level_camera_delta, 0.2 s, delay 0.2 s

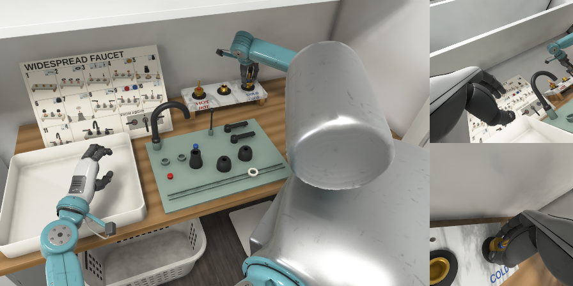R 142 619 1014, 0 100 0, 55 0 84, 27, tips 15 25 124, 22 67 125, 4 68 125. L -264 561 508, 15 52 84, 8 84 -53, 40, tips 15 -19 124, 21 -75 125, 4 -74 125. Base. Camera 709, 1 69 73, 100 -2 0

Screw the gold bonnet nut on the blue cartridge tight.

R499500500500495500501t500499500i500501500m500501500 L500500500500500500501t500501500i500500500m500500500 B500500500
